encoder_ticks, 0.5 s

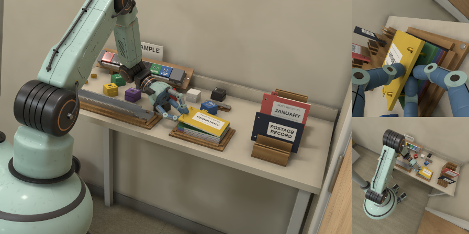R joints -24 37 109 -69 81 -22, 425 -40 52, 12 -93 -36, -4 35 -93, 11, tips 0 -17 145, 10 7 145, -8 6 145. Torso joints 190. Base. Camera -449 -803 698, 64 59 -49, 70 -71 7
1779,2472,3289,1263,2968,1797,11,0,-17,145,10,7,145,-8,6,145,190,0,0,2048

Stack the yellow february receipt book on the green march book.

1766,2431,3317,1282,2912,1783,13,0,-17,145,12,8,145,-12,8,145,190,0,0,2048
